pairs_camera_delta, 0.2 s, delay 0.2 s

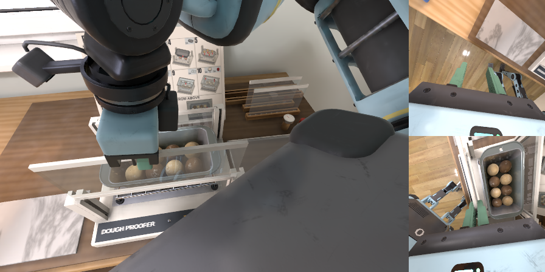R -88 33 275, -14 63 77, -16 -78 61, 5. L -524 218 205, -3 55 84, 90 -35 26, 45. Base. Head -36 52. Camera 508, 0 -61 -79

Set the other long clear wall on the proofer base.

R: position x=+0 y=-1 z=+6 rotation rx=+0.1 ry=+1.0 rz=-0.1 grip=-5 | L: position x=+0 y=+0 z=+0 | head pan=+0.1 tilt=+0.0
